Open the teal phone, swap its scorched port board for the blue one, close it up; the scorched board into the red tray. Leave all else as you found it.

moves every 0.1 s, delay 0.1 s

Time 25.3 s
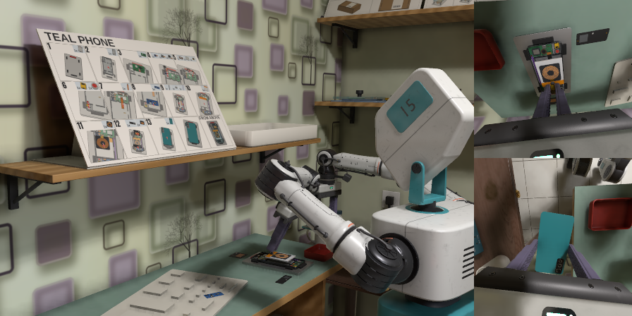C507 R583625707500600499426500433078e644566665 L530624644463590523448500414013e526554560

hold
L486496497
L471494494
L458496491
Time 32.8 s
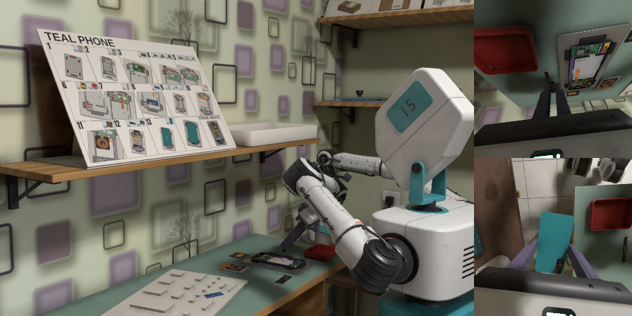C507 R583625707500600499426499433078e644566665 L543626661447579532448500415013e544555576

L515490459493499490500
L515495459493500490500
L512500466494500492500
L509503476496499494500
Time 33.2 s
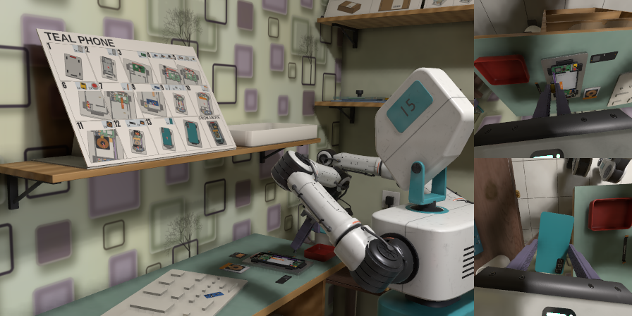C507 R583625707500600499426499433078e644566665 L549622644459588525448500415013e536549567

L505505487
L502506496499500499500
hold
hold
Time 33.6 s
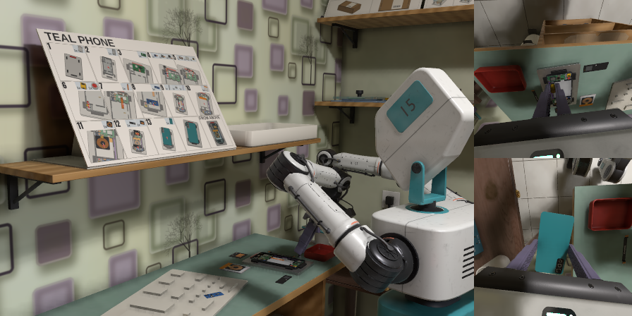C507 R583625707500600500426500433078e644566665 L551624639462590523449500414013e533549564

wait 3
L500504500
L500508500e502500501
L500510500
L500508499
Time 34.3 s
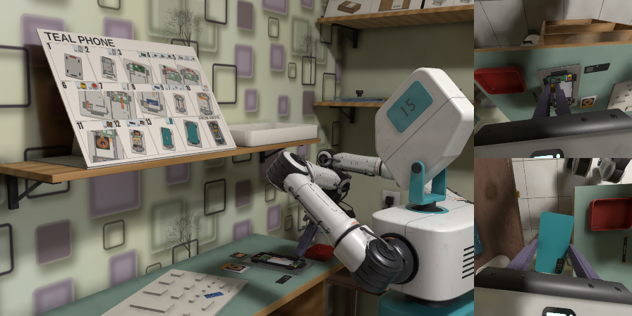C507 R583625707500600500426500433078e644566665 L551626639462590522449500414013e533549564

L500505499
hold
hold
L500494500
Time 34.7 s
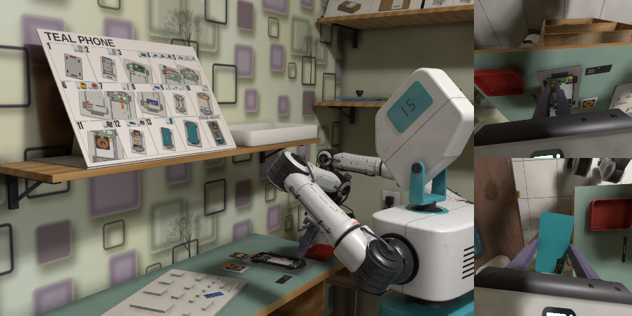C507 R583625707500600500426500433078e644566665 L551628639462590523449500414013e533549565

L500486500
L500487500
hold
L500499500500500501500
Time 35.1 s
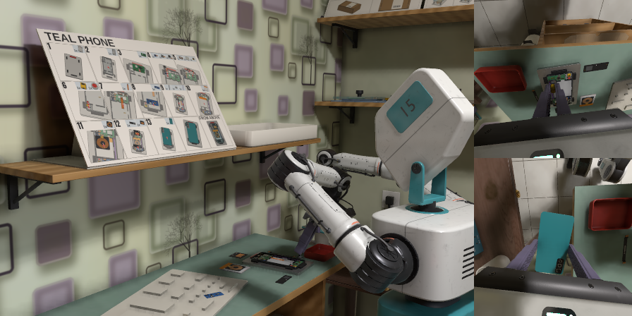C507 R583625707500600499426500433078e644566665 L551624639463590523449500414013e534548564

L500500500
L503500500
L519502499
L536505499
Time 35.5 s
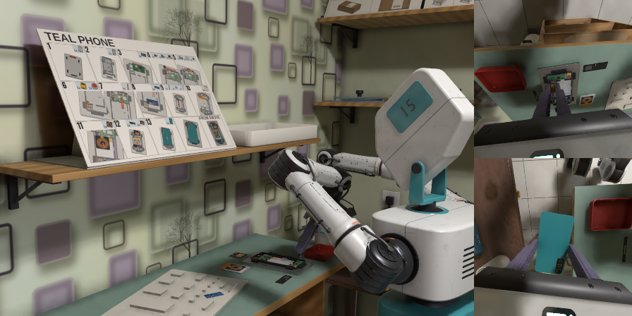C507 R583625707500600500426500433078e644566665 L552624639462590523449500414013e534548564

L542511499
L537518499
L523520499
L508516499501500498500
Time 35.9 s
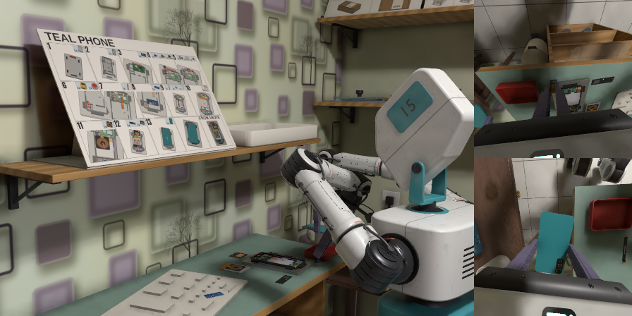C507 R583625707500600500426500433078e644566665 L568628639461589522449499414013e543548571

L500509499507500495500
L498506498512500492500
L498506498514500490500e475496478
L498506498513500490500
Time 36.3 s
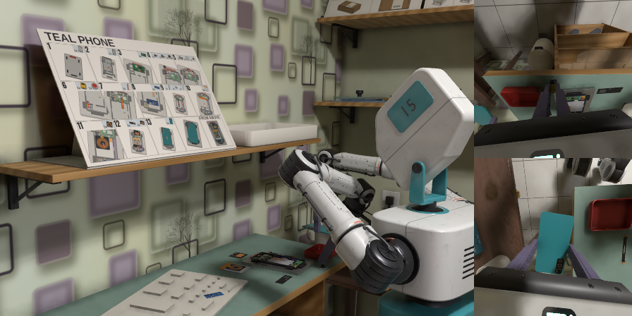C507 R583625707500600500426500433078e644566665 L570631638466588532449512415013e539548569

L498506498507500494500
hold
hold
L499505499499500500500
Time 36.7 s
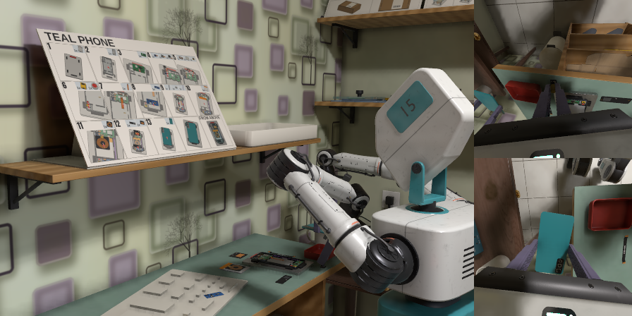C507 R583625707500600500426500433078e644566665 L569631638474586544450527418013e533547562

hold
hold
L499499499
L497493499498500500500
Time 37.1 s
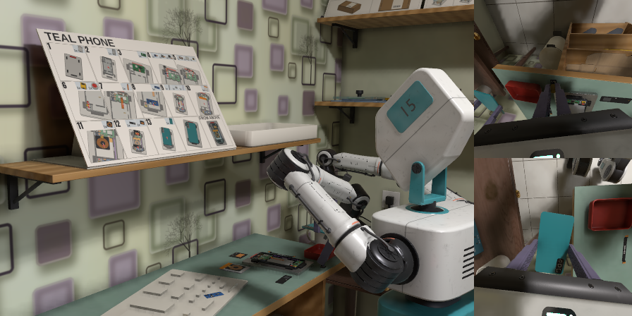C507 R583625707500600500426500433078e644566665 L569631638474586544450527418013e533547562

L487486499496500502500
L476482498493500504500
L465484497489500507500
L459488495487500508500
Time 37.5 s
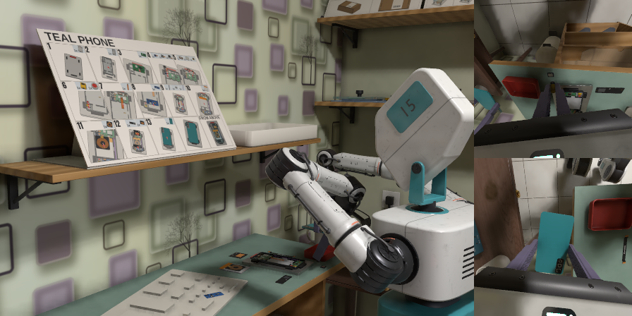C507 R583625707500600500426500433078e644566665 L564626637472588539449521416013e532546560

L464495495488500507500
L473501497492499506500
L486505499496499504500
L496505500
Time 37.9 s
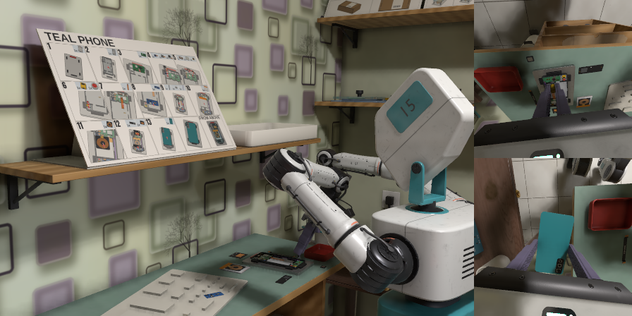C507 R583625707500600500426500433078e644566665 L549624635463590524449501414013e531547560

L500504500
hold
hold
L500500500
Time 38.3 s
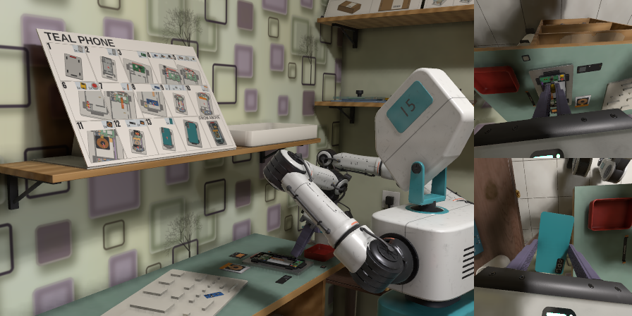C507 R583625707500600499426500433078e644566665 L548625635462590523449500414013e531548560

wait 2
L500504500
L500507500
L500509500
L500508500
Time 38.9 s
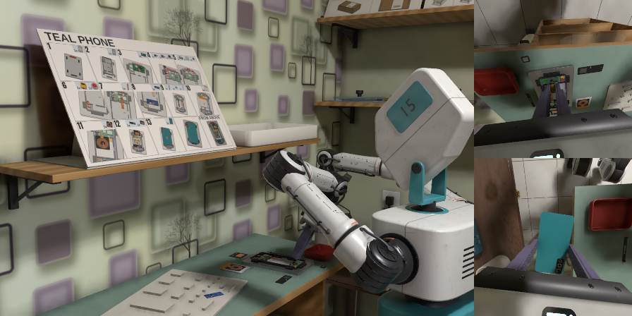C507 R583625707500600500426500433078e644566665 L548627635462590523449500414013e531548561

hold
L500503500
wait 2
L500501500499501500500
L500499500498501501500
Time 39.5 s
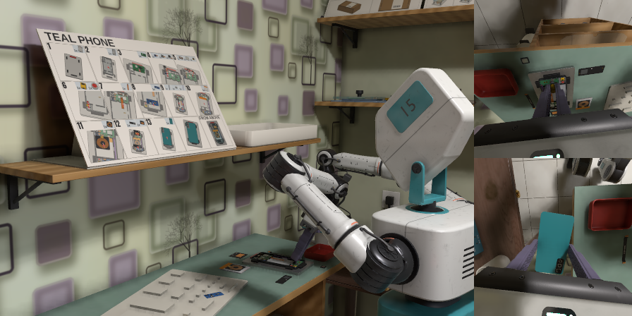C507 R583625707500600500426500433078e644566665 L548628635461589523449500414013e530549561

L500499500496500503500
L501498501494499504500
L501498501494500504500
L500499500495500503500
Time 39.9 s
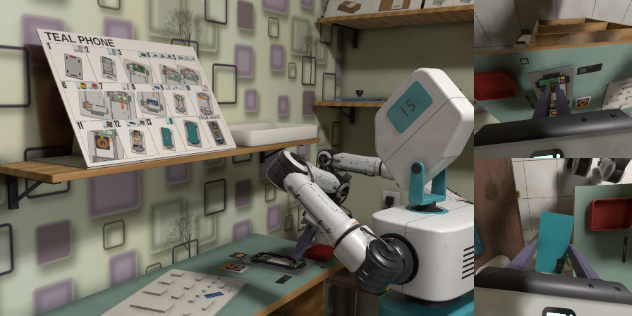C507 R583625707500600500426500433078e644566665 L548628635458589518449493414013e534549564

L498500497497500502500
L496499494500500500500
L495494493506500497500e488493482
L496489495510500494500e482491474
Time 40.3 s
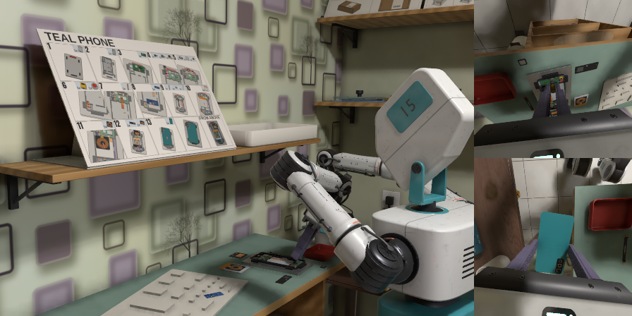C507 R583625707500600499426499433078e644566665 L548627634456589514449488415013e535549565

L499491497507500494500
hold
hold
hold
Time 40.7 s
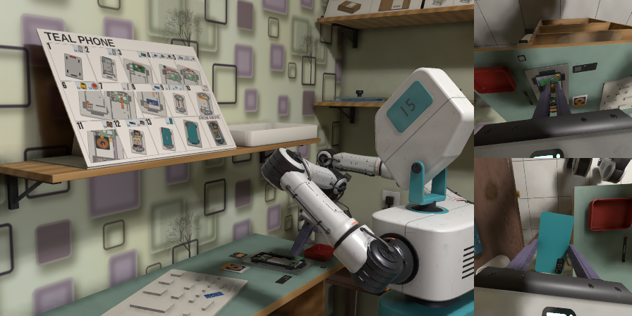C507 R583625707500600500426500433078e644566665 L547624632462590523449500414013e530546558

L507496509500505500500
L516492520501510500500
L523491530501515500500
L528492536500518501500
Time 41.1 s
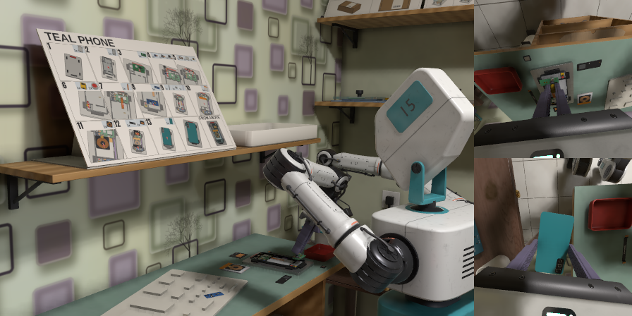C507 R583625707500600500426500433078e644566665 L550622637464590525443500418013e531547560

L530495539500519500500
L530497539501519500500
L529500539501520500500
L529502537501519500500
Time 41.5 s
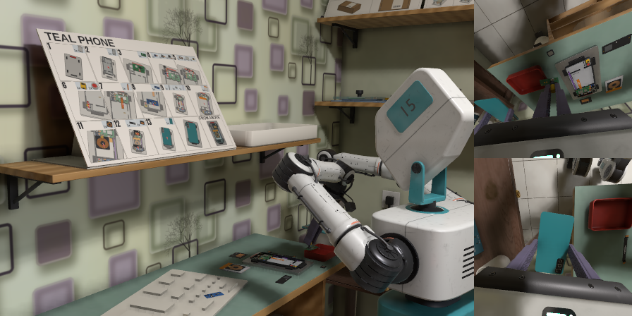C507 R583625707500600500426500433078e644566665 L562620653472590534422499437013e538551569

L524504530501515500500e515510516
L517505522501511500500
L509506512501506500500
L503506504
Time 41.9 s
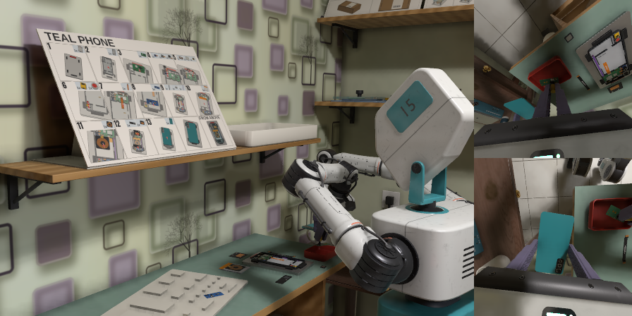C507 R583625707500600500426500433078e644566665 L572622666480590540410499457013e544556577

L500504500
hold
hold
hold
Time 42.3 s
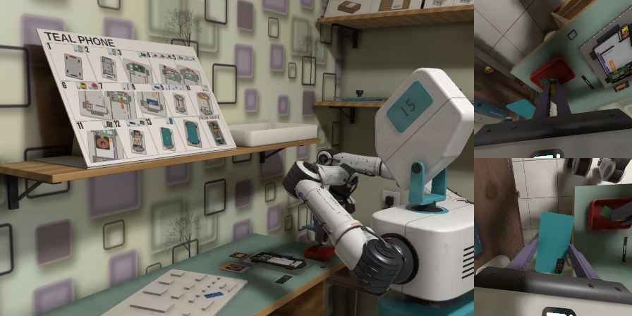C507 R583625707500600499426500433078e644566665 L573623667481589541409500458013e544557578

hold
L497511496
L495521492
L496520494
L499513497500500498500
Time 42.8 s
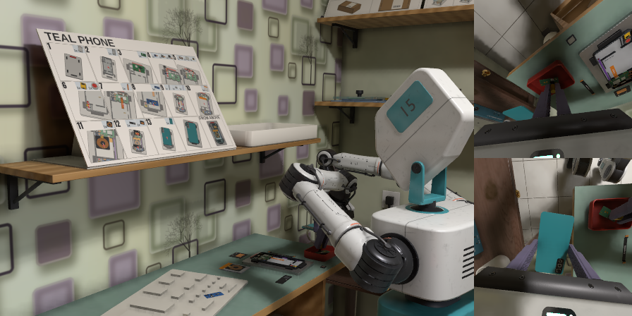C507 R583625707500600499426500433078e644566665 L572629665481589541409500458013e542558577

L499507499503500493500
L498504499506500487500
L498504498506500483500
L498504498505500484500
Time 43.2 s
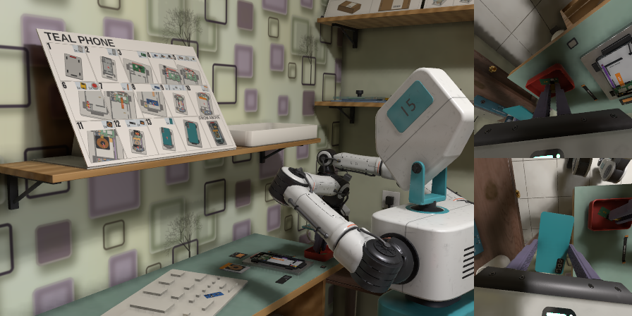C507 R583625707500600500426500433078e644566665 L571630665492588547410514459013e535560574

L499505499503500490500
hold
L500504500
hold
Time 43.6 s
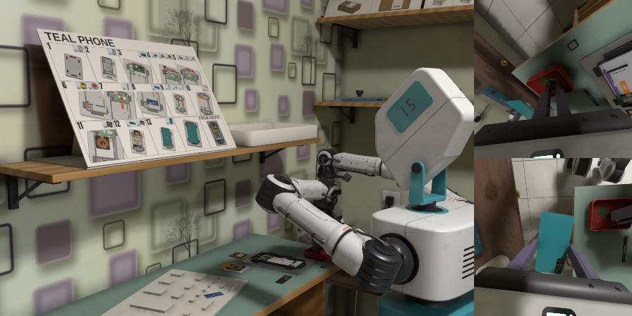C507 R583625707500600500426500433078e644566665 L571630665503586551413527460013e526564568

L500501500499500501500
L500487500497500504500
L499472500496499507500
L492473498497496507500
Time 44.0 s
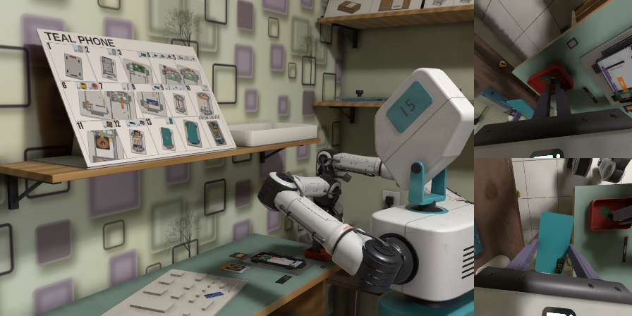C507 R583626707500600499426500433078e644566665 L570627665500587549412523459013e528563569

L482487495497492505500
L471496493497489503500e501490494
L466498491497486503500
L463499490497484504500
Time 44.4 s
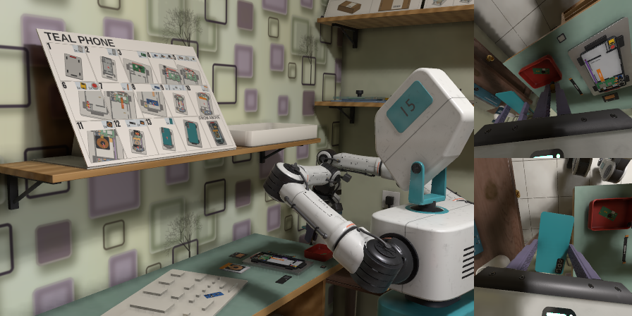C507 R583625707500600499426500433078e644566665 L561621662488589544417515447013e531557569

L463502490497484504500
L463504491497485504500
L463505490496485504500
L463506490496484504500
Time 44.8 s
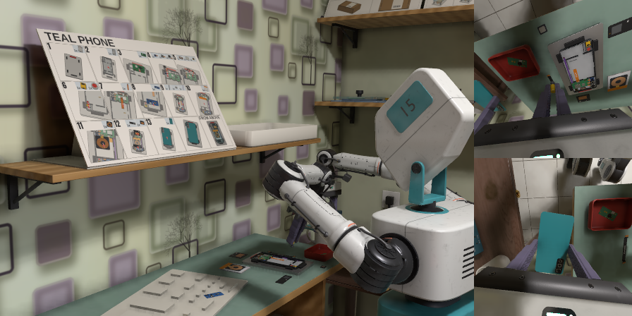C507 R583625707500600500426500433078e644566665 L545622658473590535431507428013e531555567

L464508491497485504500
L471509493498488504500
L479508494498491503500
L490509497
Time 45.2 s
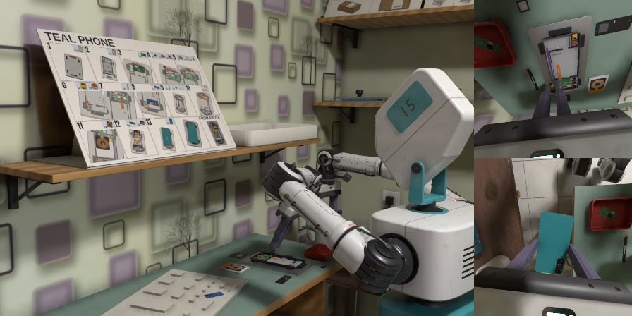C507 R583625707500600500426500433078e644566665 L532625654463589525446501416013e530556567

L498510500
L501507500500500500500
L501503500
hold
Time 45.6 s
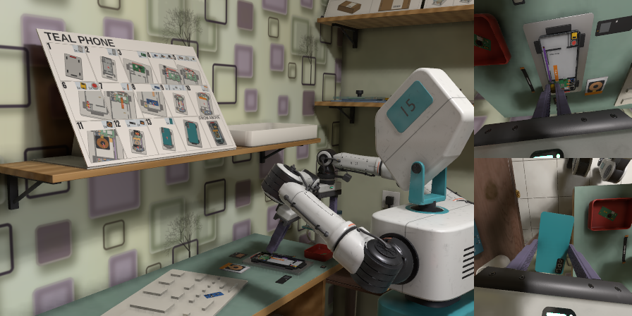C507 R583625707500600500426500433078e644566665 L530628653461589524449500414013e530557568

hold
L501496501
L499491499
L494489489500502500500
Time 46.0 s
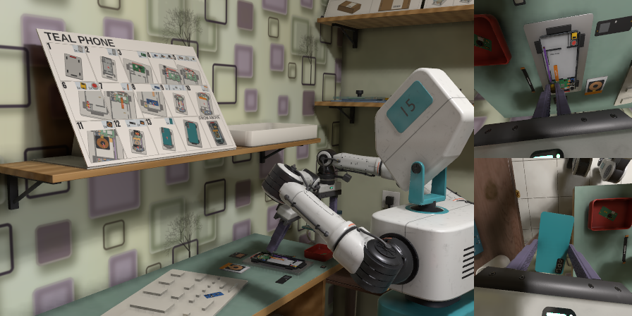C507 R583626707500600499426500433078e644566665 L530627653461589523449500414013e530557568

L487492477500504500500e483489474
L480494467500506499500
L477494460500508499500
L475495457499508500500
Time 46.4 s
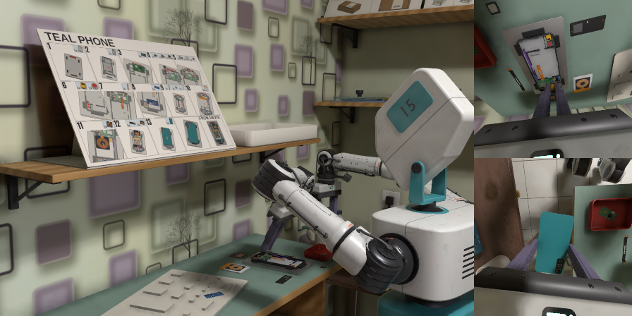C507 R583625707500600499426499433078e644566665 L524624642463589526443501418013e524553558

L474496456499508500500
L475498457499508500500
L475498457499508500500e482506447
L474498457499508500500e486509446
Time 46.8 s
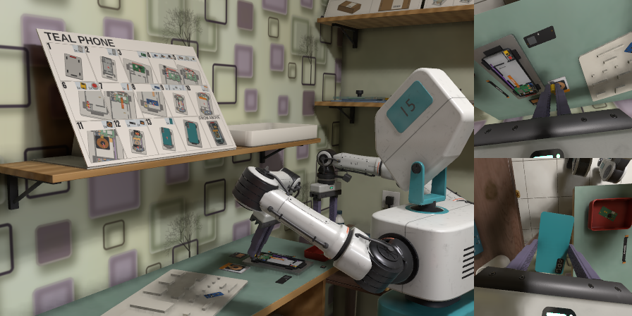C507 R583625707500600499426499433078e644566665 L513622623467589531432501426013e512554534

L474499456499508500500
L474501456499507500500
L475501457499507500500
L475502457499508500500
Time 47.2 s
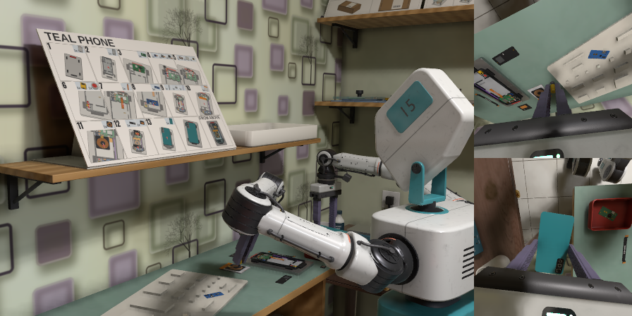C507 R583625707500600499426499433078e644566665 L502622604471589535424501435013e507561510

L475502457499508500500
L475503457499508500500
L476504459499508500500
L480504466500506500500
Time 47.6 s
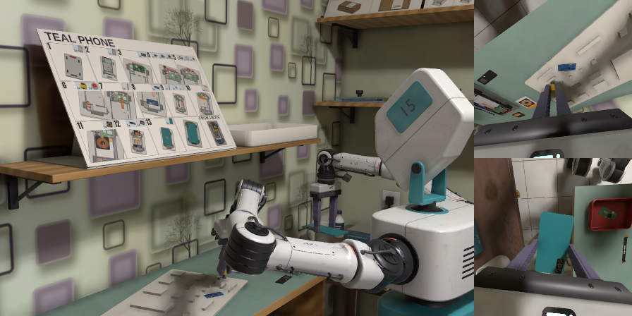C507 R583625707500600499426499433078e644566665 L492623585476589538416501445013e508574488

L485504476500504501500
L492505487499502501500
L498506496
L500504500
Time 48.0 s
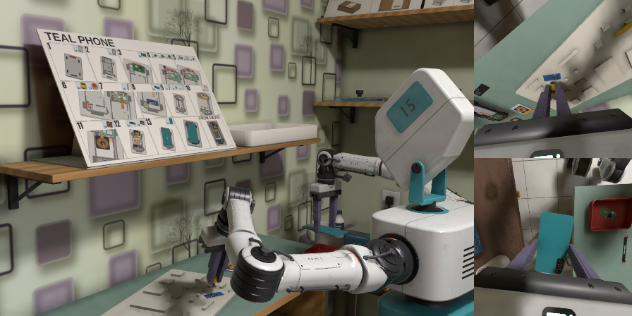C507 R583625707500600499426500433078e644566665 L487625576478589539413500450013e511583478

hold
hold
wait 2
L500506500
L500512500499500499500
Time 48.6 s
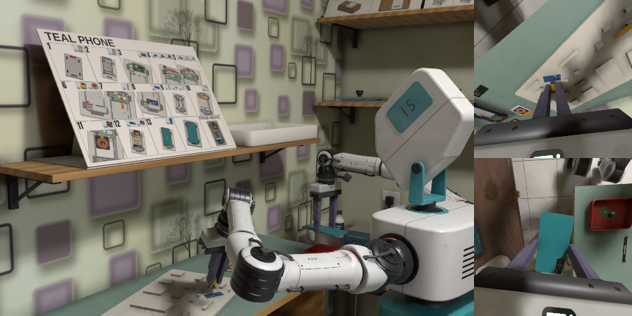C507 R583625707500600500426500433078e644566665 L487626576477589539413500450013e511584478

L500513499
L500509500
L500504500
hold
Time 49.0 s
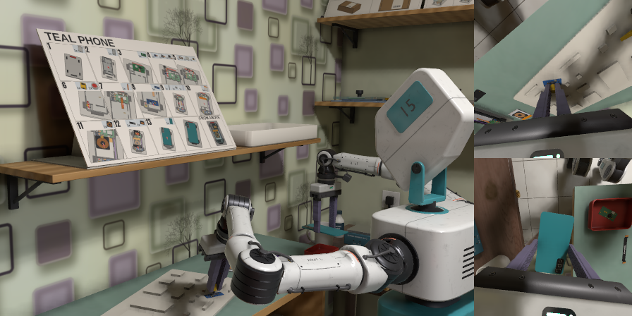C507 R583625707500600500426500433078e644566665 L487630576478590538413500450013e511585478

hold
L500496500
L501491501
L509489509500498501500e497487509
L518492517500496501500e495481515
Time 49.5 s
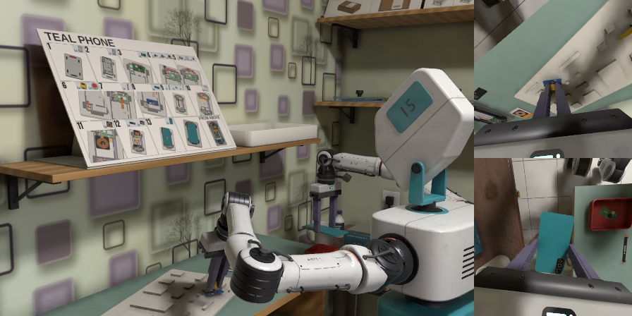C507 R583625707500600500426500433078e644566665 L487628577478590538414500449013e511584478

L527493525500494502500e493475524
L533494530500492502500e492470533
L536494532500492502500e494466540
L537495532501493501500e498466544
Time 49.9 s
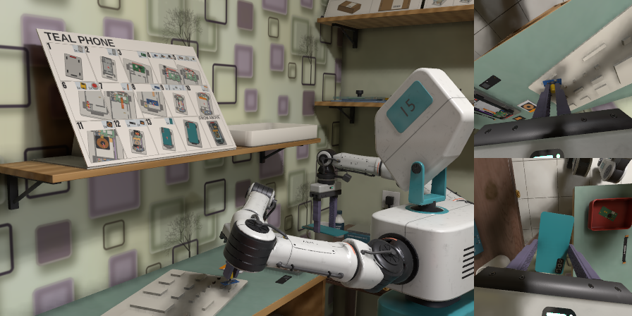C507 R583625707500600500426500433078e644566665 L499625588471589535419497441013e508573488

L536496532501492501500
L536496533501492502500
L536497533501492502500
L536498532500492501500
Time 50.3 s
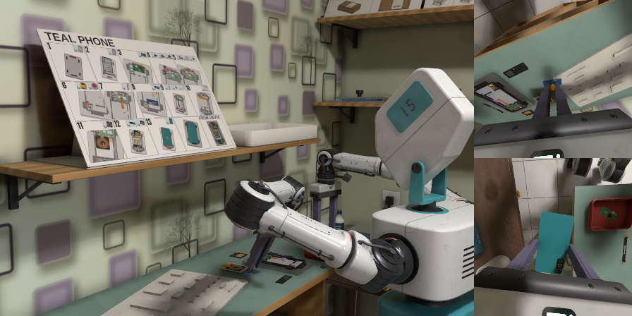C507 R583625707500600500426500433078e644566665 L515623603464588531427495432013e508558510

L535498532500492501500e520477556
L536499533501492502500e525480555
L536500533501492502500e529485554
L536501532501493502500
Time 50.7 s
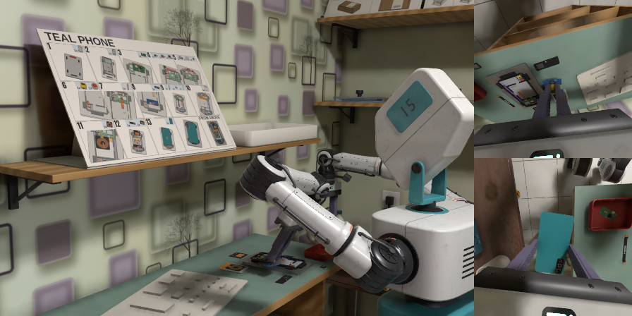C507 R583625707500600500426500433078e644566665 L530622617458587526437493423013e516548535

L536501532501493502500
L534502531501492502500
L528503526501494501500
L520504519501496501500
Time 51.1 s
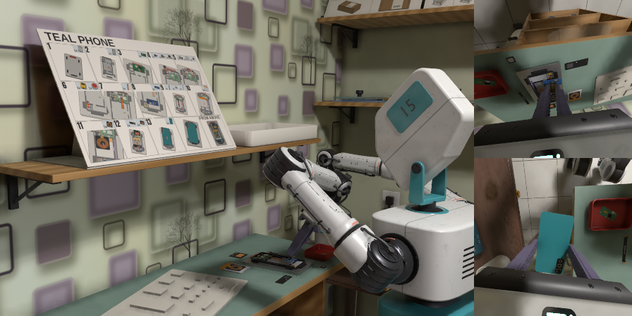C507 R583625707500600500426500433078e644566665 L545623631453586521447491416013e530546558

L510505509
L503506503
hold
hold
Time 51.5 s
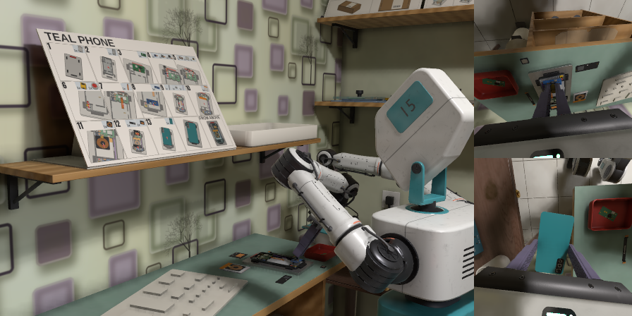C507 R583625707500600500426500433078e644566665 L549625635451585520449491414013e536547565

hold
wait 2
L491498494500500499500
L480496488500500497500
L470497482500499495500e474498471
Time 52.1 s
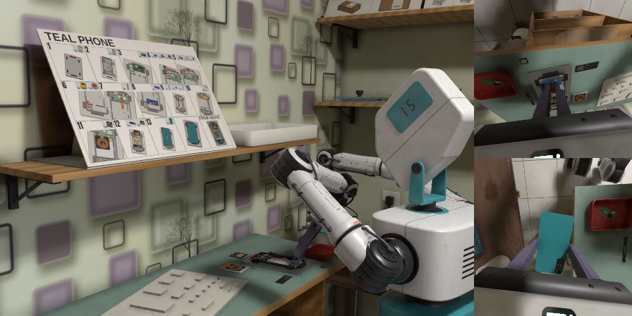C507 R583625707500600499426499433078e644566665 L548625634452585520449492414013e535547563

L466500479501499495500
L464505477501500495500
L464509478500500495500
L471511482500499496500
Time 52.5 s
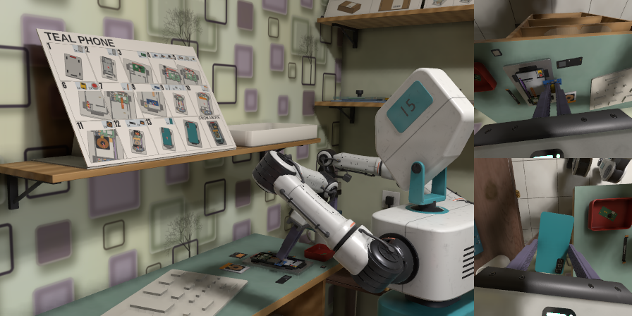C507 R583625707500600499426499433078e644566665 L534625625458588522449497414013e522548549

L480512487500499497500
L489513493
L496513498501500499500
L499508499506500496500
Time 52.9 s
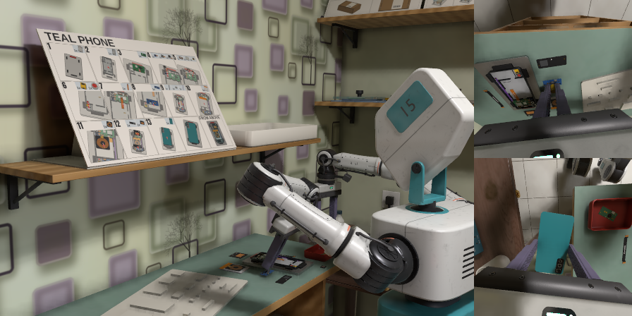C507 R583625707500600500426500433078e644566665 L524630619463590522449500414013e514553540

L500503498512500493500
L499504497515500490500
L499504497513500490500e486514463
L500504498507500493500e492509477
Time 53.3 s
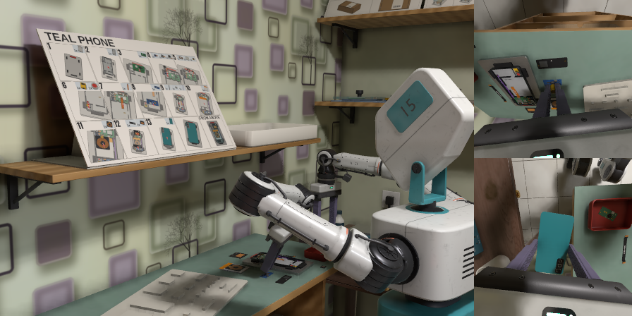C507 R583625707500600499426499433078e644566665 L524631618470588537450518416013e509558529

hold
hold
hold
L500498499
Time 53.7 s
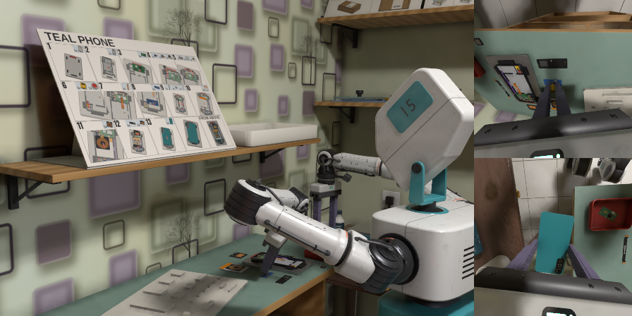C507 R583625707500600500426500433078e644566665 L524631618475587543451527417013e507560523

L500492501
L500487511498500501500
L501487521497500503500
L503488531495500504500
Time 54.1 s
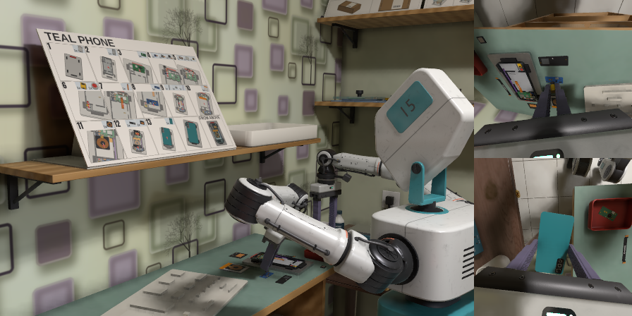C507 R583625707500600500426500433078e644566665 L524628619475587541451525417013e508558525

L503488537493500505500
L503490540493500505500
L504493540494500505500
L503496540494500505500
